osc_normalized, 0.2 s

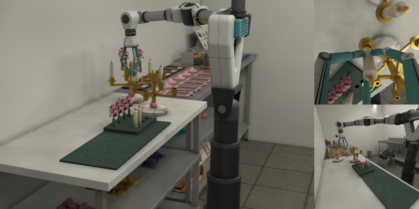R 653 -501 208, -5 0 -100, -96 -26 5, 16, tips 0 -11 199, 13 8 199, -14 8 199. Base. Camera -466 1800 728, 38 -89 -26, -92 -39 0

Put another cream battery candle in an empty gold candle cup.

[-0.001, 0.001, -0.023, 0.000, 0.000, 0.000, 0.98, 0.000, 0.000, 0.000, 0.000, 0.000, 0.000, 0.000, 0.000, 0.000, 0.000, 0.000, 0.000]
